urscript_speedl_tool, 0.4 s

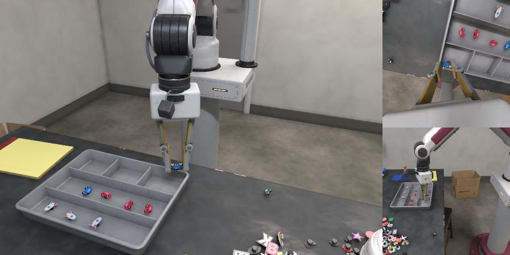R -31 389 560, 1 100 -3, -100 0 -8, 27. Camera 466, 0 47 88, 100 -1 0

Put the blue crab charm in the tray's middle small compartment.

speedl(in_tool([-0.045, 0.167, 0.002, -0.01, 0.00, 0.67]), a=5)
rq_move(215)
